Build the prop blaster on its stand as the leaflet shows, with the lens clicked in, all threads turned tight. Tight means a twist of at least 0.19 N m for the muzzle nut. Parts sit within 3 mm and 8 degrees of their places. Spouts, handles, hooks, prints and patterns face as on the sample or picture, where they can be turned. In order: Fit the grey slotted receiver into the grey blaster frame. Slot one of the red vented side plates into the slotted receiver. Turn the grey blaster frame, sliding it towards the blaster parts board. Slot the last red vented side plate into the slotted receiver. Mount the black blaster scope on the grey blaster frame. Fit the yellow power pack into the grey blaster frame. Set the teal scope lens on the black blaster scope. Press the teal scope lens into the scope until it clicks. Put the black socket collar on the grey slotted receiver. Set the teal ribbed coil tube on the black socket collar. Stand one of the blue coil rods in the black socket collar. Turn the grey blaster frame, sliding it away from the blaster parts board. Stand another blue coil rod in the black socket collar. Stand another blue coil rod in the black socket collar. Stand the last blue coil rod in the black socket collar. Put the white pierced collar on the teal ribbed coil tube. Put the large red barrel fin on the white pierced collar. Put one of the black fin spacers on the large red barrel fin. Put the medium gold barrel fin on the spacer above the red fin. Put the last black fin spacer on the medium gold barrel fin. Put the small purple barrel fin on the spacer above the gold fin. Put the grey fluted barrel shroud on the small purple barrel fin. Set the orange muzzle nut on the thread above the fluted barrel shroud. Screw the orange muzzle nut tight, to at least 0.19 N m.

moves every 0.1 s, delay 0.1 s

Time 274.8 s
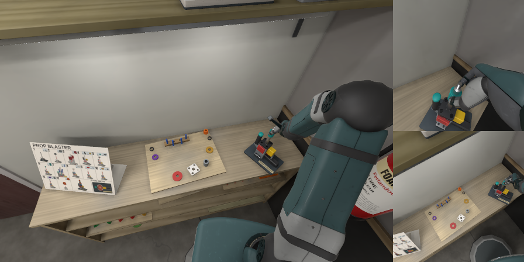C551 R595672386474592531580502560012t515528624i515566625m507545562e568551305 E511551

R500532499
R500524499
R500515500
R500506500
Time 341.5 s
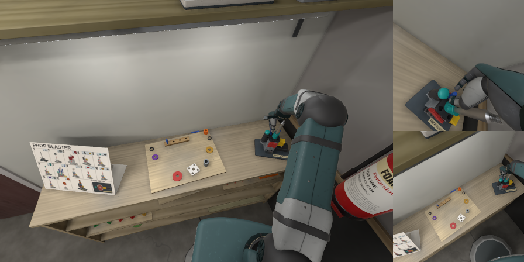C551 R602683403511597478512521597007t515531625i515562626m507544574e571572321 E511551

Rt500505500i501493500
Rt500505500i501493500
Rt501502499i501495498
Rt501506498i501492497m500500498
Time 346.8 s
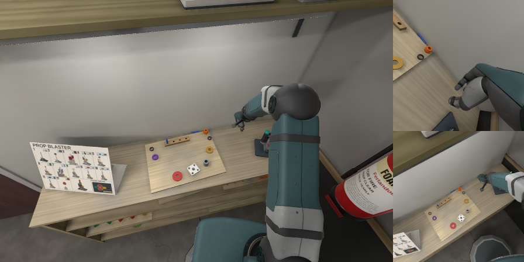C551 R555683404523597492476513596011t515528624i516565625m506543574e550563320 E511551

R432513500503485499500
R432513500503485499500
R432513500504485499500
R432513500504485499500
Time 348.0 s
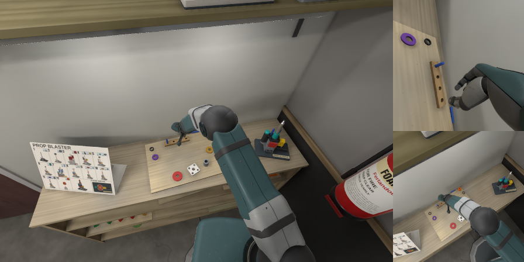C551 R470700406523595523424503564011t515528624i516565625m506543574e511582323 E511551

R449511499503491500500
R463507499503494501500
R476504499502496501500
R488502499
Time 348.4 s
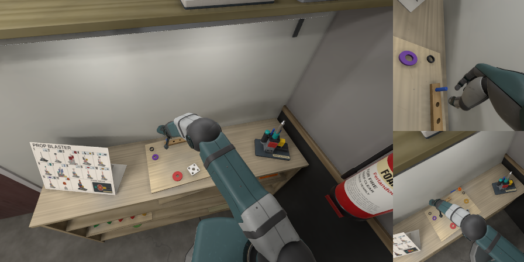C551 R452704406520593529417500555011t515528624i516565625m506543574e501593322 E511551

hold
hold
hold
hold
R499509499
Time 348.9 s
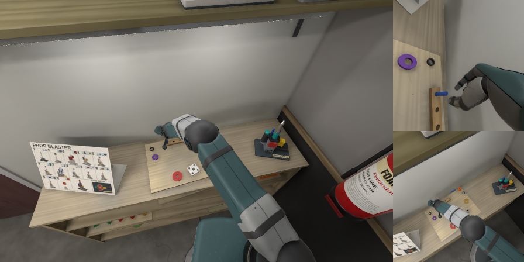C551 R449704406519593530416500554011t515528624i516565625m506543574e500595322 E511551

R499518499
R500520499
R500516500
R500509500
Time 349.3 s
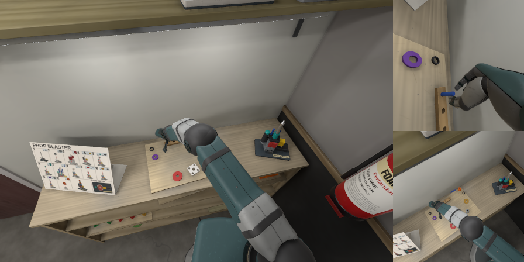C551 R449711405519593530416500554011t515528624i516565625m506543574e499599322 E511551

hold
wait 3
Rt500505500i500496500
hold
Rt500505500i500495500
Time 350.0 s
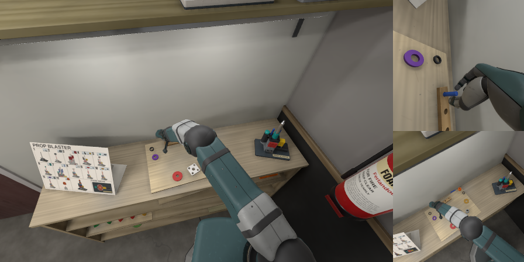C551 R449713405519593530416500554009t515529624i516564625m506543574e499601323 E511551

Rt500504500i500495500
Rt500504500i500495500
Rt500504500i500495500
Rt500502499i500497499
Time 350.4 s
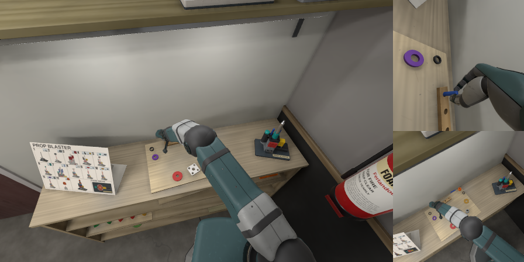C551 R449713405519593530416500554001t515535625i516558626m506543574e499601323 E511551

Rt501507497i501492497m500500498
Rt501512496i502488495m500500497
Rt501513496m500500497
Ri502488496m500500497
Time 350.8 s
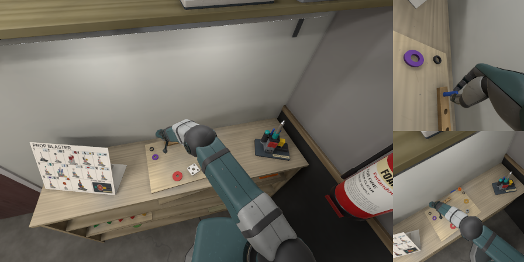C551 R449713405519593530416500554000t515535624i516556625m506543572e499601323 E511551

Rm500500497
Rm500500497
Rm500500497
hold
Rt502513496m500500497
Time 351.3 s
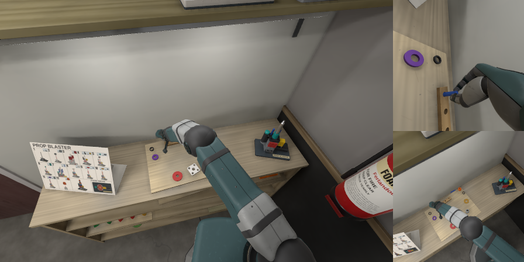C551 R449713405519593530416500554000t515536624i516556625m506544568e499601323 E511551

hold
R500496500m500500497
R500491500
R501484500
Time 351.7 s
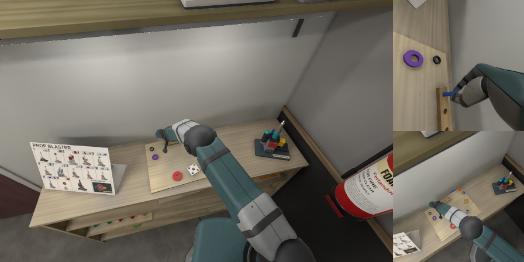C551 R449712405519593530416500554000t515536624i516556626m506544564e499601323 E511551

R502479500i502488495m500501498
R507476499
R517478498500502500500
R531481497500504500500
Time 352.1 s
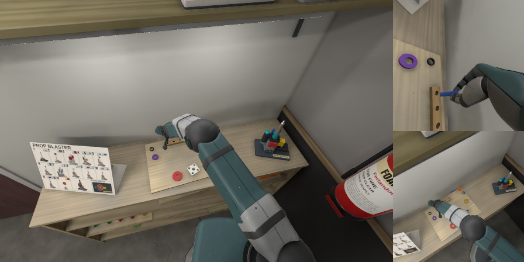C551 R451703405519593530416500555000t515536624i516556625m506545562e500593322 E511551

R545485496499507500500
R555487495499508500500
R561488495500509500500
R563488495500510500500
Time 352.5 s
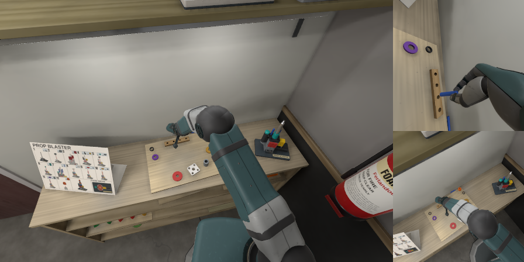C551 R471696403522594528422500563000t515536624i516557625m506545562e508581321 E511551

R565487495499511500500
R565487495499511500500
R565488495499511500500
R565488495500512500500
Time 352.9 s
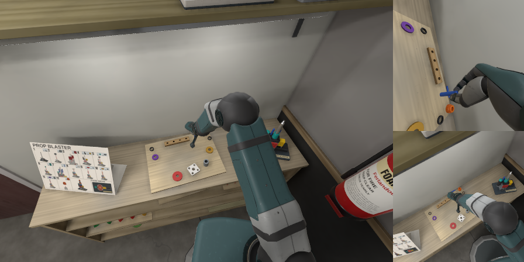C551 R497691400525594524433499574000t515536624i516557625m506545562e520570321 E511551

R565488495500512500500
R565487495500512500500
R566487495499512500500
R566488495499513500500
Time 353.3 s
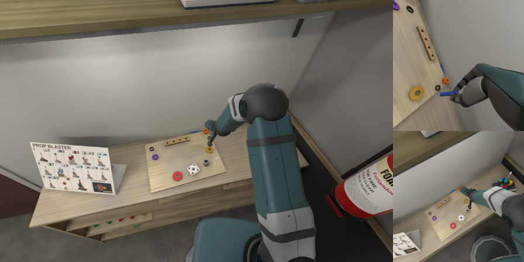C551 R524686397528594519447499585000t515536624i516557625m506545562e533562318 E511551

R566488495500513500500
R565487495500513500500
R565487495500513500500
R566487495500513500500
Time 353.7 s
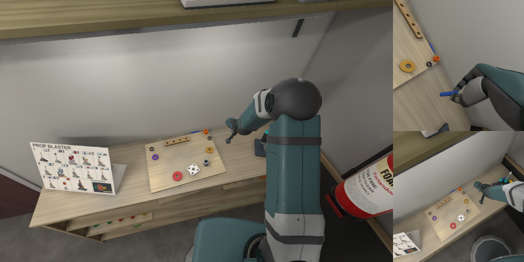C551 R550680395530594513464499593000t515536624i516557625m506545562e545556315 E511551

R566488494500513500500
R566488494500513500500
R566489495500513500500
R562491496500512500500
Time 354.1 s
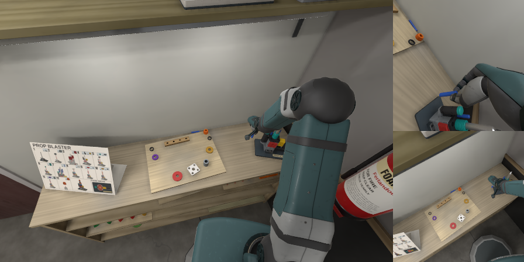C551 R577675392532594507483498598000t515536624i516556625m506545562e556553311 E511551

R557495498500511500500
R546501500500509500500
R533508503500506500500
R521513505500504500500
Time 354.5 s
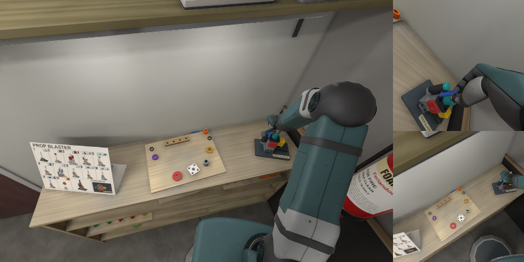C551 R599674392532595503497498600000t515536624i516556625m506545562e565555310 E511551

R513513505500503500500
R507510503
R503505501
hold
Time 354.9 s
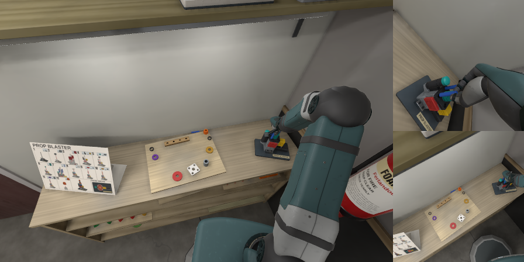C551 R603679393531595501501499600000t515536624i516556625m506545562e569560313 E511551

hold
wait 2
R499501499502498498500
R499503498504497495500
R499505498504497495500
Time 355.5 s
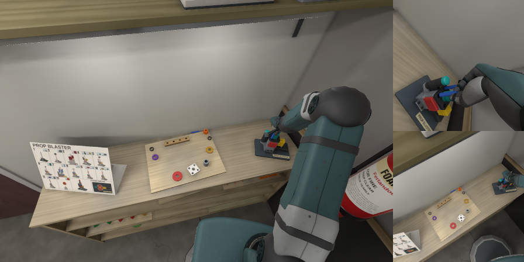C551 R604679393533595503500497600000t515536624i516556625m506545562e569560313 E511551

R500507499502497496500
R500508499
R500507499
R500504500
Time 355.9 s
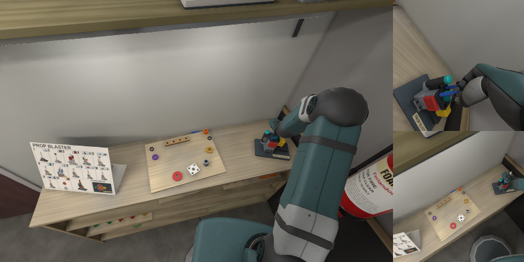C551 R604682393538592507495494600000t515536624i516556625m506545562e570561314 E511551

hold
hold
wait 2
Rt501506498i501494498
Rt501500500i500499500
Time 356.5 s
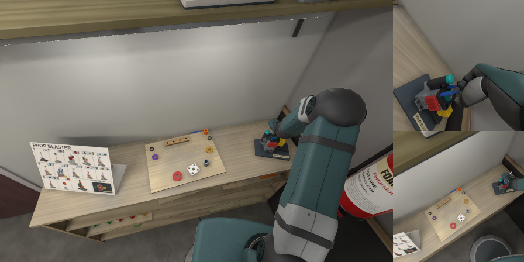C551 R604683393538592507495494600000t515536624i516556625m506545562e570562314 E511551

Rt500498500i500502500
Rt500496500i500504500
hold
Ri499503500m500500501
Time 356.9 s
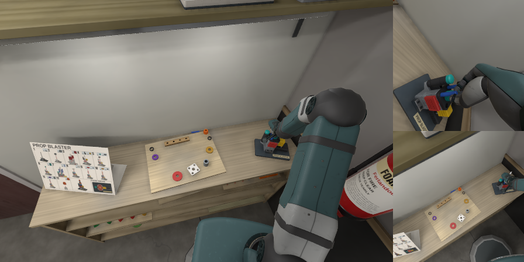C551 R604683393538592507495494600004t515533624i516559625m506545562e570562314 E511551

Ri499502500m500500502
Rt500499500m500499507
R500496500i500501500m500497506
R500490500m500499507
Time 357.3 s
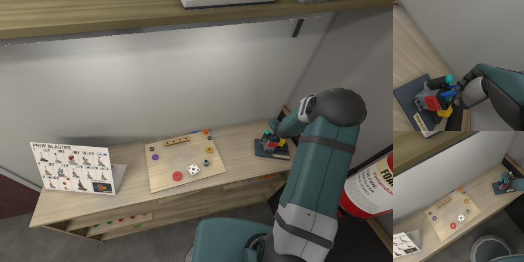C551 R604683393538592507495494600007t515531624i515562625m506544565e570562314 E511551

R498487500m500500505
R495487501500499500500m500501504
R495491502
R497496501m500500502
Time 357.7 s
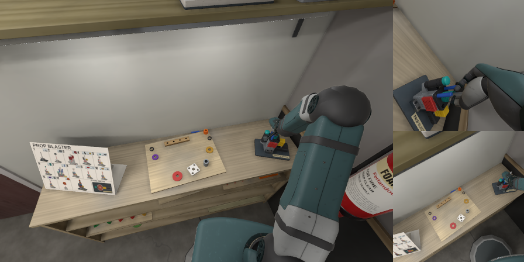C551 R603678393538592508495494600007t515531624i515563625m507543573e569559312 E511551

hold
hold
hold
hold
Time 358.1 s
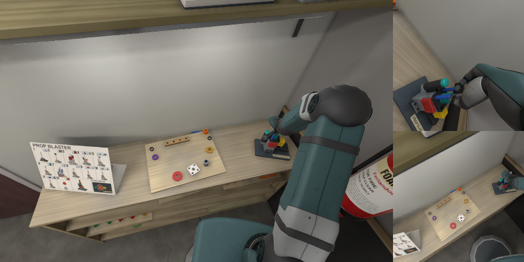C551 R602677393537592508494494600007t515531624i515563625m507543574e568558312 E511551

R493501502500500501500t500488500i500512500
R484503503500499502500i500513500
R471505505500498503500t500490500
R460508507500497505500
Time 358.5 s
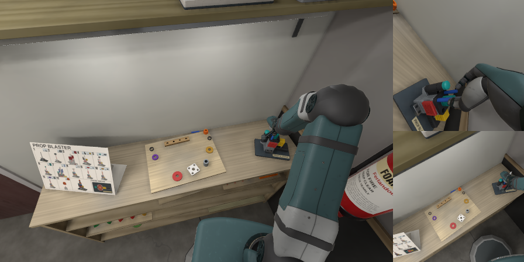C551 R599678394536593508494494600020t515522624i515572625m507543574e567558313 E511551

R450510509500497506500
R443512510500496506500
R439513511499495506500
R438514511499495507500
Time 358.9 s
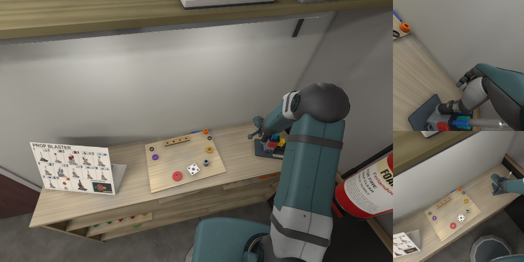C551 R579682398528595510489493599026t515518624i515576625m507543574e559560316 E511551

R438515511499496507500
R438515511499495506500
R438515510498495506500
R438515510498496506500
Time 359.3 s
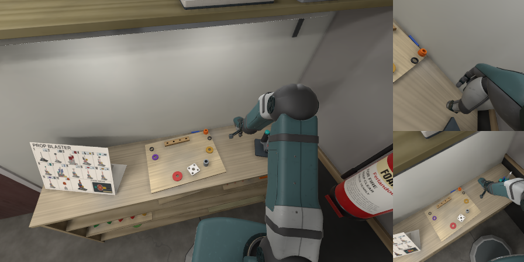C551 R553689402519598510483494598026t515518624i515576625m507543574e549565321 E511551

R438515511498496506500
R438515511498496506500
R438515510498496506500
R438515510498497506500
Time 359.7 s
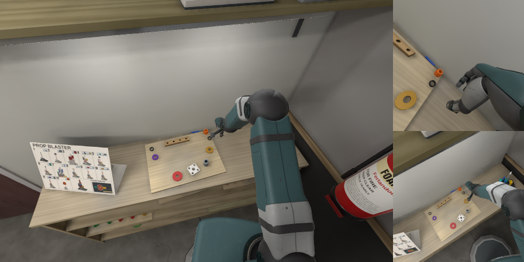C551 R527695407510599507477495597026t515518624i515576625m507543574e537572325 E511551

R439516511497497505500
R440518511497497505500
R442521510497498505500
R446524509498499505500
